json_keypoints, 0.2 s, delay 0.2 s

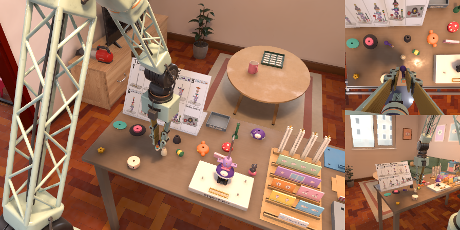R 572 -96 136, 0 3 -100, -15 -99 -3, 22. Camera -125 -415 956, 70 27 -66, 38 -92 3
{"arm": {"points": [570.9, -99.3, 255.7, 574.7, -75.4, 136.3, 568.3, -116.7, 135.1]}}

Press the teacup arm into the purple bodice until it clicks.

{"arm": {"points": [566.4, -197.9, 280.3, 574.8, -181.6, 160.3, 557.8, -214.4, 160.3]}}
